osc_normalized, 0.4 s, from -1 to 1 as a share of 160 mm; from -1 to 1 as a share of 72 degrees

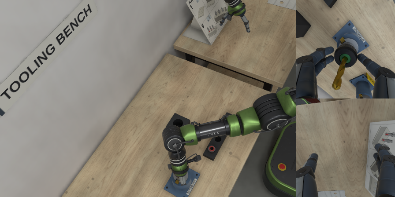R 660 -181 141, 0 0 -100, 100 0 0, 126, tips 0 -75 146, 12 74 147, -12 74 147. L 519 661 151, 11 -12 -99, -68 72 -16, 54, tips 0 36 145, 12 -35 147, -12 -34 147. Base. Camera 232 1002 1373, 40 -39 -83, -83 -53 -15

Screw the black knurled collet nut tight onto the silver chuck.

[0.000, 0.000, 0.000, 0.000, 0.000, 0.000, -1.00, 0.000, 0.000, 0.000, 0.000, 0.000, 0.000, 0.000, 0.000, 0.000, 0.002, -0.005, -0.005, 0.001, 0.000, 0.626, 0.13, 0.000, 0.000, 0.000, 0.000, 0.000, 0.000, 0.000, 0.000, 0.000, 0.000, 0.000, 0.000]
